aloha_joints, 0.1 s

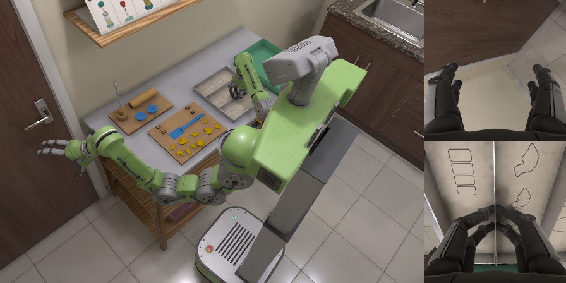R joints 34 -2 55 48 44 -125 16, 461 -452 881, 0 0 -100, 99 -11 0, 0, tips 18 -6 146, 18 5 146, -18 5 146, -18 -6 145. L joints 30 21 32 98 135 127 133, 590 492 1213, 66 38 -65, -58 -29 -76, 126, tips 18 74 147, 18 -74 147, -18 -74 147, -18 74 147. Torso joints 767. Base. Camera -123 694 2190, 31 -50 -81, -79 -61 8
[0.526, 0.375, 0.558, 1.714, 2.355, 2.219, 2.314, 1.00, 0.018, 0.074, 0.147, 0.018, -0.074, 0.147, -0.018, -0.074, 0.147, -0.018, 0.074, 0.147, 0.592, -0.039, 0.959, 0.841, 0.769, -2.185, 0.285, 0.00, 0.018, -0.006, 0.146, 0.018, 0.005, 0.146, -0.018, 0.005, 0.146, -0.018, -0.006, 0.145, 0.767, 0.000, 0.000, 0.000]

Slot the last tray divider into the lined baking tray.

[0.525, 0.375, 0.557, 1.713, 2.354, 2.219, 2.315, 1.00, 0.018, 0.074, 0.147, 0.018, -0.074, 0.147, -0.018, -0.074, 0.147, -0.018, 0.074, 0.147, 0.592, -0.036, 0.947, 0.841, 0.760, -2.172, 0.277, 0.00, 0.018, 0.015, 0.133, 0.018, -0.024, 0.126, -0.018, -0.025, 0.127, -0.018, 0.024, 0.126, 0.766, 0.000, 0.000, 0.000]
